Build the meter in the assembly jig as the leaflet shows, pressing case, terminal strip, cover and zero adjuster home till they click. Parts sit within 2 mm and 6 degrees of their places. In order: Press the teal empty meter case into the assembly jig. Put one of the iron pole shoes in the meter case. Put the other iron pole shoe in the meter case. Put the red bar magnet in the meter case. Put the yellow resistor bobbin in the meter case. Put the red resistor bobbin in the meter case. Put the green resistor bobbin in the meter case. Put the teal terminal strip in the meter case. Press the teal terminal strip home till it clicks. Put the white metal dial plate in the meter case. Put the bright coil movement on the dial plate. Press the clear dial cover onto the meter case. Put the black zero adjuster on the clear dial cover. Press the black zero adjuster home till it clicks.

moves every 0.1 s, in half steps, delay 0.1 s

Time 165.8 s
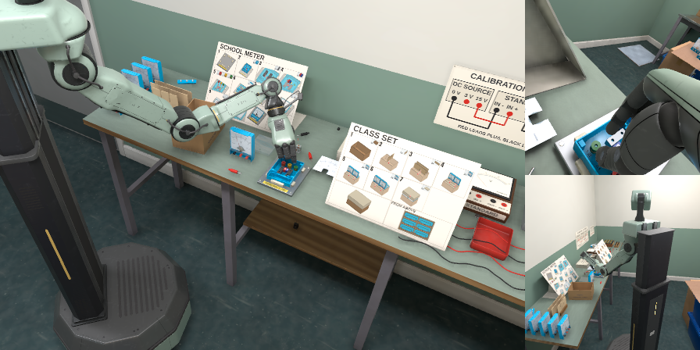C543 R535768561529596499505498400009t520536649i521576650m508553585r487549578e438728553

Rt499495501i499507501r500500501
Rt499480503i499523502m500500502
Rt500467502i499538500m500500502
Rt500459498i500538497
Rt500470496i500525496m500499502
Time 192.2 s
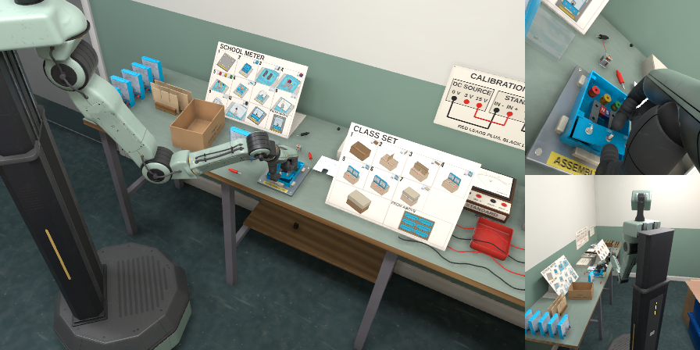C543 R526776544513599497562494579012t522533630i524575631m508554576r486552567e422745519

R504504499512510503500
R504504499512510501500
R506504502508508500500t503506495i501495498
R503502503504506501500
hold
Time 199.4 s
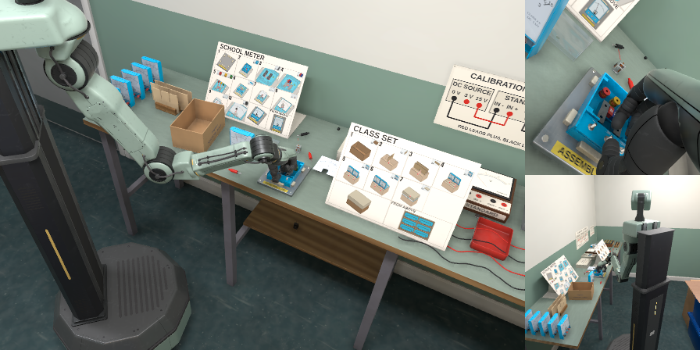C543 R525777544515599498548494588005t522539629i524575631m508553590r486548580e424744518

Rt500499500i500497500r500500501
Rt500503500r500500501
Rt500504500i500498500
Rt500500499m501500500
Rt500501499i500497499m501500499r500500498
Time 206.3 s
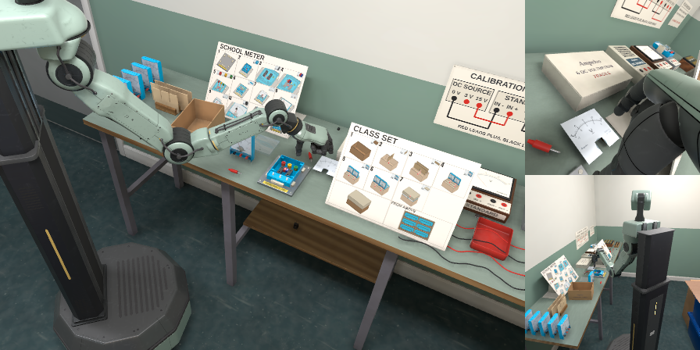C543 R556762561513598517599488494068t520496649i520614650m508552589r487549579e437735532

R531526508512544508500i500501500
R519532505511536505500
R510532501507528504500
R504522501503516503500t500500499
hold
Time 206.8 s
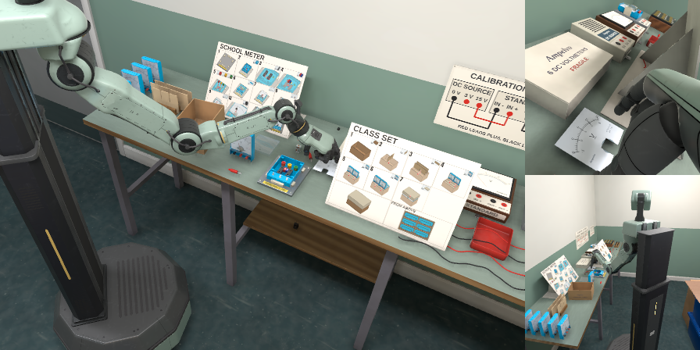C543 R563769563514597522592496460067t520497649i520615650m508552590r487549580e442729537

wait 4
R501500498
hold
hold
hold
R515514504
R531528508
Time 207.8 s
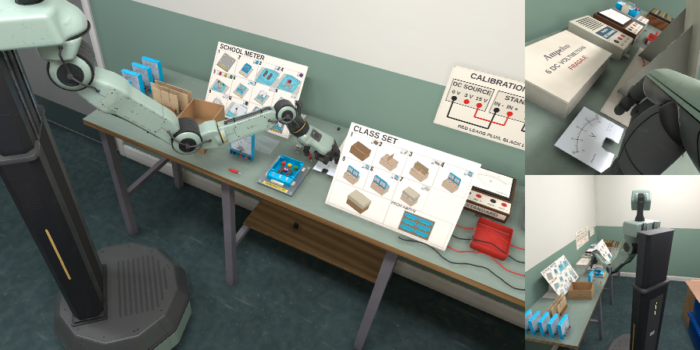C543 R563769563514597522591496460067t520497648i520615650m508552590r487549580e443728537

R535538510
R533544509
R519540505
R506530502
R500518500
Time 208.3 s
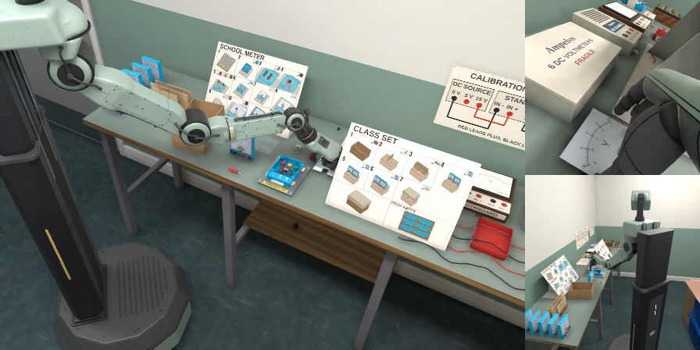C543 R570780565513597522591497460067t520497648i520615650m508552590r487549580e450720539

hold
hold
R500500500500498500500
hold
hold
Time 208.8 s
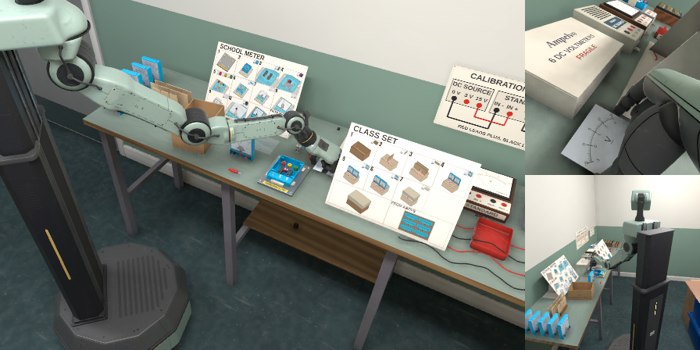C543 R571782565513597522592496460067t520497648i520615650m508552590r487549580e450720539

Rt500504500i500498500
Rt500507500i500494500
Rt500507500
Rt500507500i500495500
Rt500503500i500499500
Rt500506501i500494501m500500499r500500499
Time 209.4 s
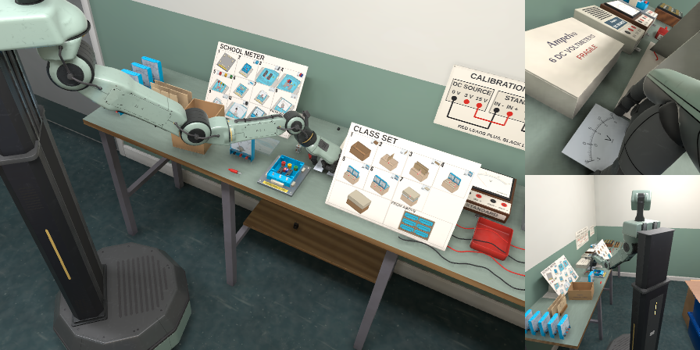C543 R571782565513597522592496460058t520504648i520610650m508552590r487549580e450720539

Rt500511501i500488501m500500496r500500496
Rt500514501i501485501
Rm500500496r500500496
Rt500514500m500500496r500500497
Rm500500496r500500497
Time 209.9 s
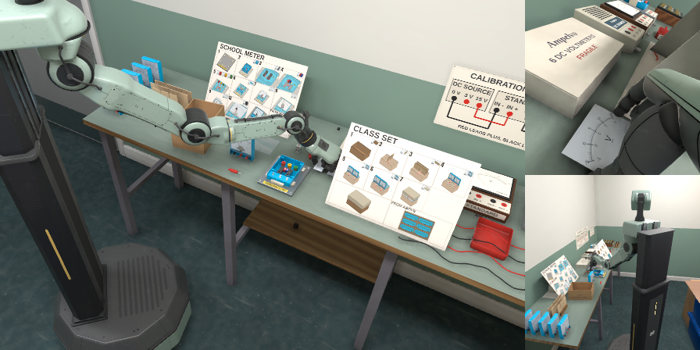C543 R570782565513597523592497460056t520505649i520609650m508553585r487549575e450720539

Rm500500496r500501497
hold
R500496500m500500496r500501497
R500476500
R494452500498502501500t501513500m500501497r500501497
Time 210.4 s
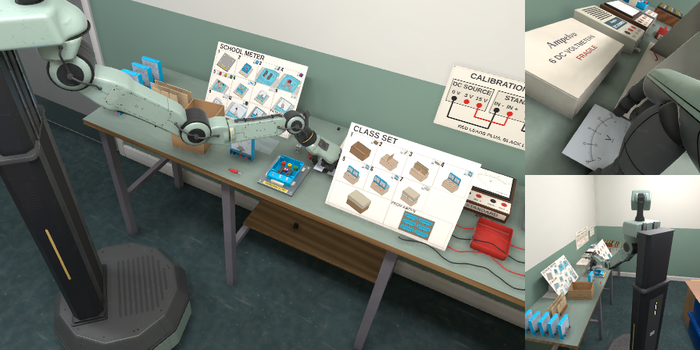C543 R570781565513597522592497460056t519506649i520609650m508553579r487550570e450720539

R471442500490504508500
R446444500482504512500
R429456495482504512500m500501499r500501499
R416468489486504513500
R410478481488502513500
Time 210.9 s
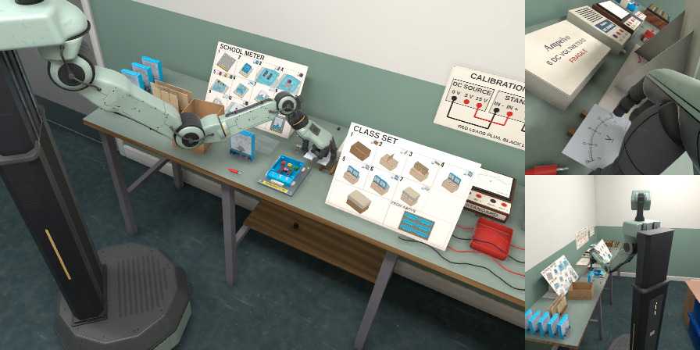C543 R557767564507599511590498457056t520506649i520609650m508554576r487551568e444726541

R404486478489502511500
R406498479489502511500
R416512481489502511500
R442526486491502510500
R473536493
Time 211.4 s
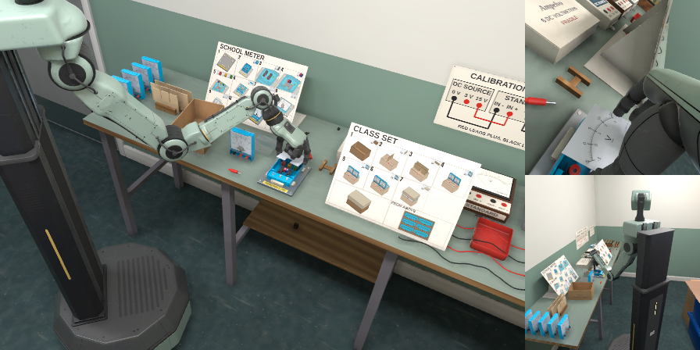C543 R533766558499600501589501455057t520506649i520609650m508554576r487552567e429738540

R494530498
R500514500
R500502500499500502500
hold
hold
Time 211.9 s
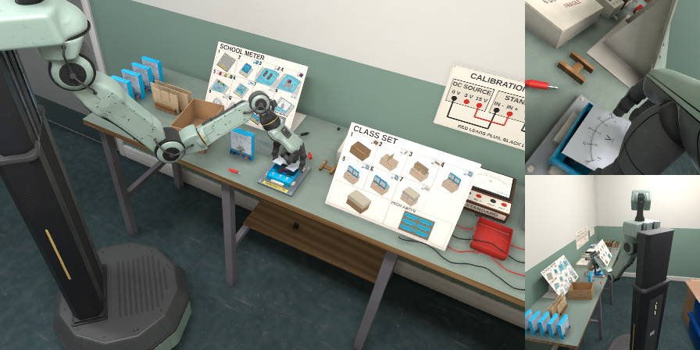C543 R531771557497600500589503455057t520506649i520609650m508554576r487552567e427740539

R497502503502494501500
R495502505506488500500
R495500503
R498498501502498501500
hold
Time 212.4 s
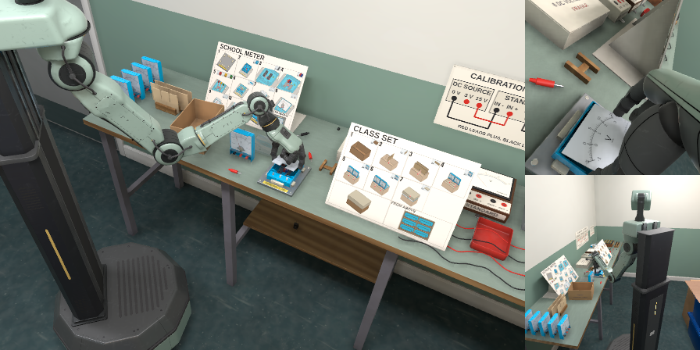C543 R530771558497600503591504460057t520506649i520609650m508554576r487552567e426741538

hold
hold
R501504498502500501500
R501506498
R501504498502498501500
